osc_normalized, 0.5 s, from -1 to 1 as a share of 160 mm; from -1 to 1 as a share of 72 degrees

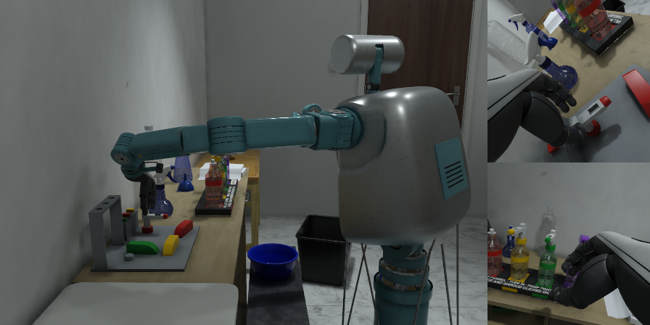R 578 -28 950, -4 64 -77, 81 47 35, 32, tips 15 24 124, 21 70 125, 4 71 125. L 536 563 834, 0 0 -100, -68 74 0, 36, tips 15 -22 124, 24 -72 125, 6 -72 125. Base. Camera -521 1212 1225, 69 -69 -21, -71 -71 -2

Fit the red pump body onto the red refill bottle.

[0.000, 0.000, 0.000, 0.000, 0.000, 0.000, 0.34, 0.000, 0.000, 0.000, 0.000, 0.000, 0.000, 0.000, 0.000, 0.000, 0.003, 0.001, -0.116, 0.000, 0.000, 0.000, 0.25, 0.000, 0.000, 0.000, 0.000, 0.000, 0.000, 0.000, 0.000, 0.000, 0.000, 0.000, 0.000]
